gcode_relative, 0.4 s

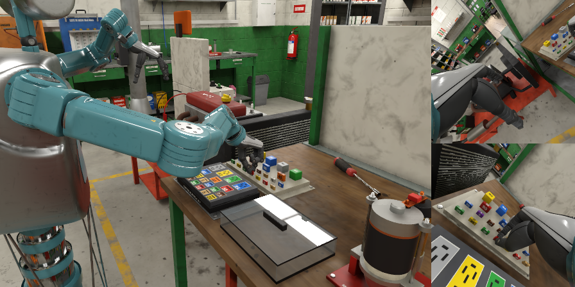R 617 -209 40, 9 0 -100, 100 0 9, 0, tips 15 39 124, 16 54 125, 6 44 68. L 443 187 288, 0 0 -100, -100 0 0, 96, tips 15 12 123, 21 -106 124, 4 -106 125. Base. Camera 72 -958 480, 45 82 -36, 87 -49 -2

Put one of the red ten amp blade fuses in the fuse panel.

T1 G91 G1 X-9.3 Y5.0 Z27.9 A0.1 B0.0 C-0.5 S0.0
T1 M100 (middle) 0.0 0.1 -3.2
